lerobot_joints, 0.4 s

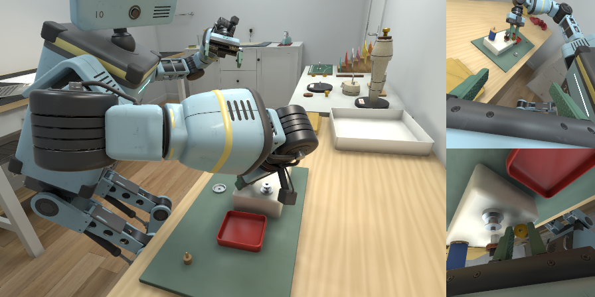R joints -29 114 50 90 139 -86 -107, 458 -369 79, -30 54 -79, -87 -50 -1, 25. L joints 105 48 -43 111 -53 71 -14, 446 102 281, -11 -89 -44, -96 -2 29, 110. Torso joints 315. Camera 397 -863 420, 2 89 -45, 100 -6 -6
{"right_j1.pos": -28.5, "right_j2.pos": 113.8, "right_j3.pos": 50.5, "right_j4.pos": 89.7, "right_j5.pos": 138.6, "right_j6.pos": -86.3, "right_j7.pos": -107.1, "right_grip.pos": 23, "left_j1.pos": 105.3, "left_j2.pos": 48.0, "left_j3.pos": -43.4, "left_j4.pos": 111.3, "left_j5.pos": -53.2, "left_j6.pos": 71.4, "left_j7.pos": -14.0, "left_grip.pos": 100, "t1.pos": 315.3}

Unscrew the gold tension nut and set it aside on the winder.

{"right_j1.pos": -27.7, "right_j2.pos": 113.6, "right_j3.pos": 50.4, "right_j4.pos": 90.4, "right_j5.pos": 138.1, "right_j6.pos": -86.4, "right_j7.pos": -106.3, "right_grip.pos": 0, "left_j1.pos": 105.3, "left_j2.pos": 48.1, "left_j3.pos": -43.4, "left_j4.pos": 111.3, "left_j5.pos": -53.2, "left_j6.pos": 71.4, "left_j7.pos": -14.0, "left_grip.pos": 100, "t1.pos": 315.3}
